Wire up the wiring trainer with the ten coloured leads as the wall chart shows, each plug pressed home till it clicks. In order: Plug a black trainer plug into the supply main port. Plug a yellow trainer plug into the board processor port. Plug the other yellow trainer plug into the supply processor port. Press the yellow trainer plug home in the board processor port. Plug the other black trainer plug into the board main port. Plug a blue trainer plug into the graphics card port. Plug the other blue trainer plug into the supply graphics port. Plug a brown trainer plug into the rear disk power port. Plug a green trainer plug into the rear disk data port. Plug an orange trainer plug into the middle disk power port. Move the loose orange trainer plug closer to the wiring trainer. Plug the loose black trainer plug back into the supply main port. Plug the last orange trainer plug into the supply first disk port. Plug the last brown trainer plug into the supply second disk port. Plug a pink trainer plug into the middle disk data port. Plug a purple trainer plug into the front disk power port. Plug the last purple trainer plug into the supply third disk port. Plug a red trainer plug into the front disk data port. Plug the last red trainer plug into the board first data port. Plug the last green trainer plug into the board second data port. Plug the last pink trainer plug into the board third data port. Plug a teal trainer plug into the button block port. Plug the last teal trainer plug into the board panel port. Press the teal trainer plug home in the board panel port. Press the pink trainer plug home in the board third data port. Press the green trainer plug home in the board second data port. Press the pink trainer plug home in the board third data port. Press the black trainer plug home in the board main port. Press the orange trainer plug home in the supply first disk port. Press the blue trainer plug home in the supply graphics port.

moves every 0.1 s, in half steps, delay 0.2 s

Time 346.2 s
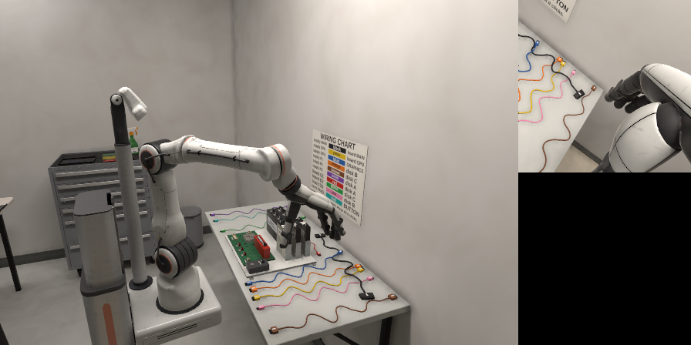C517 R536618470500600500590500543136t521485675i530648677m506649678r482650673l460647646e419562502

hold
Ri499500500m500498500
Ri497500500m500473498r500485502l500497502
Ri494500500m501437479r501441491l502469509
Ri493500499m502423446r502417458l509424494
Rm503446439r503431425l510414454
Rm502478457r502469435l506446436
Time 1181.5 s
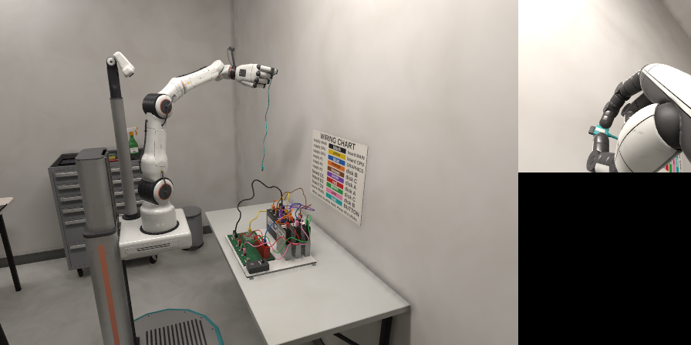C517 R520498662592513536536502407001t528550654i529580656m509564589r485561579l469560572e395530590

B500432501
B500430501
B500429501
B501427501
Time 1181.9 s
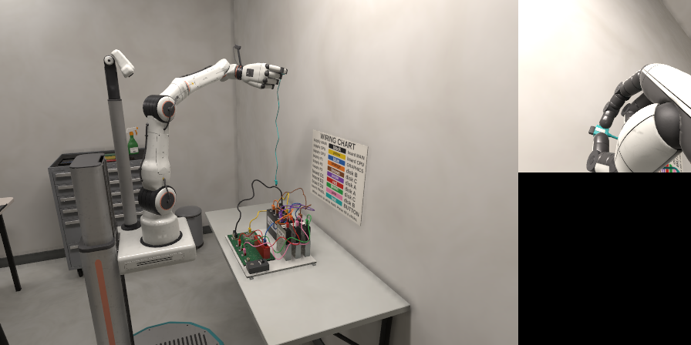C517 R531498633592514536536502407001t528550654i529580656m509564589r485561579l469560572e405530563

B501427501
B500425501
B500425501
B500426501
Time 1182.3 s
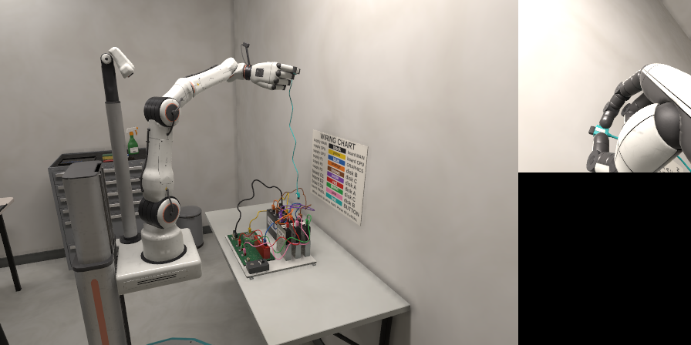C517 R540498608592514537537502407001t528550654i529580656m509564589r485561579l469560572e415530534

B500426502
B500427502
B501429501
B501432501
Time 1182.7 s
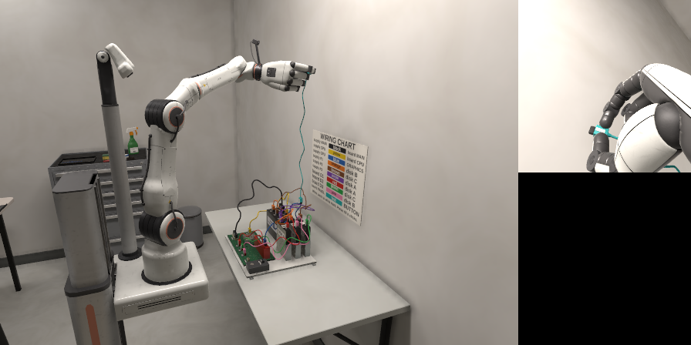C517 R552498574592514537537502407001t528550654i529580656m509564589r485561579l469560572e426530504

B500435501
B500438501
B500440501
B500443501
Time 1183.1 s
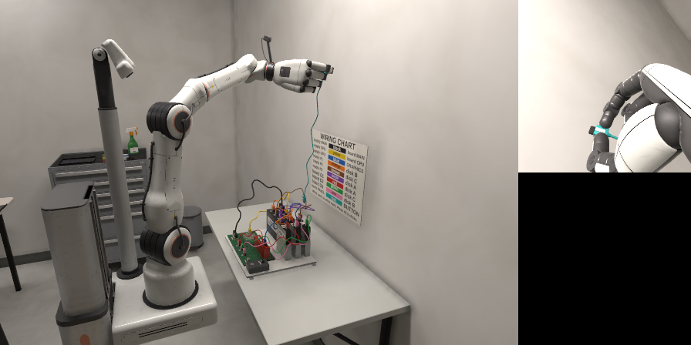C517 R563498547592514538538502407001t528550654i529580656m509564589r485561579l469560572e437530476

B500449501
B500453501
B500456501
B500462500
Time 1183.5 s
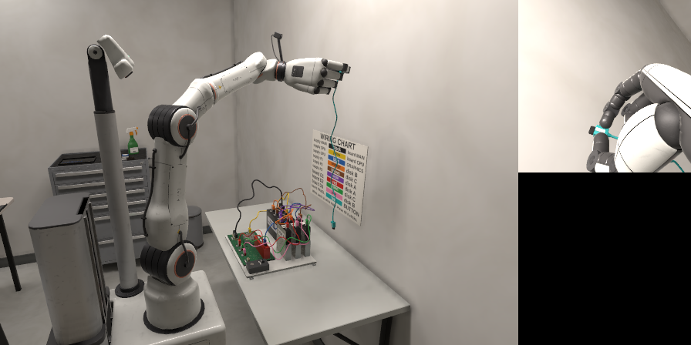C517 R570498526592514538538502408001t528550654i529580656m509564589r485561579l469560572e446530453

B501467500
B501472500
B500478501
B499484501
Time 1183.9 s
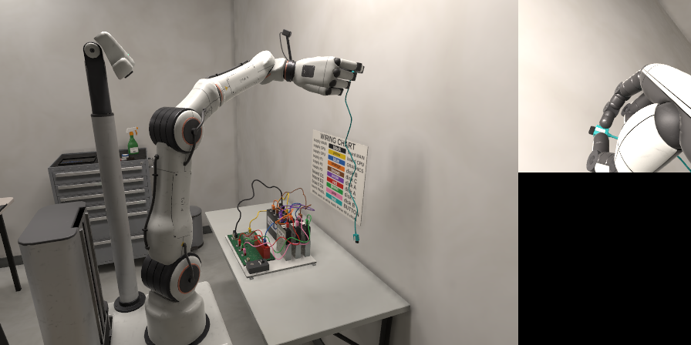C517 R576498512592514538538502408001t528550654i529580656m509564589r485561579l469560572e452530437

B500489500
B500494500
hold
hold
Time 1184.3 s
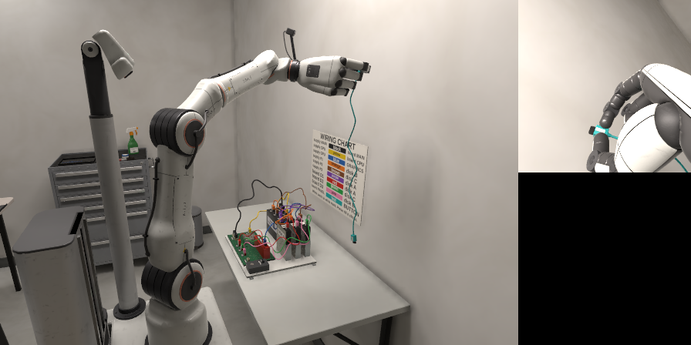C517 R578498505591514538538502408001t528550654i529580656m509564589r485561579l469560572e454530430

hold
hold
hold
hold
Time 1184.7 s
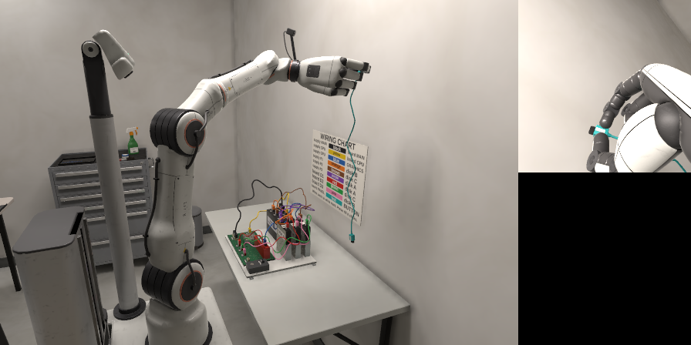C517 R578498505592514538538502408001t528550654i529580656m509564589r485561579l469560572e455530430

hold
hold
hold
hold
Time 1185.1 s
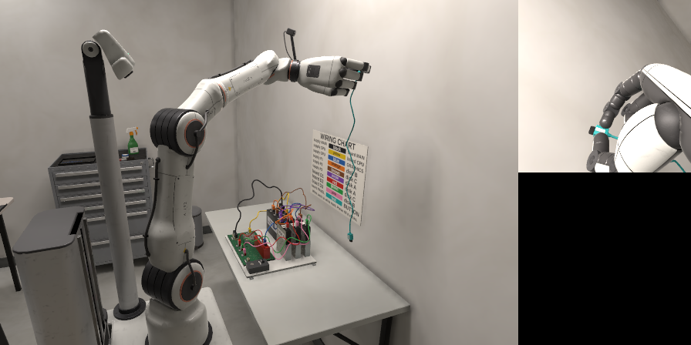C517 R578498505592514538538502408001t528550654i529580656m509564589r485561579l469560572e455530430

hold
hold
hold
hold
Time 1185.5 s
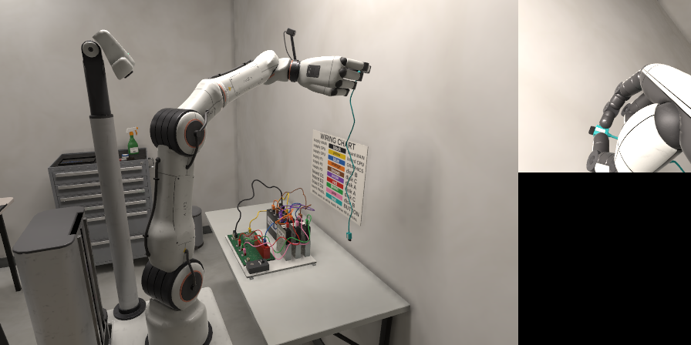C517 R578498505592514538538502408001t528550654i529580656m509564589r485561579l469560572e455530430

hold
hold
hold
hold
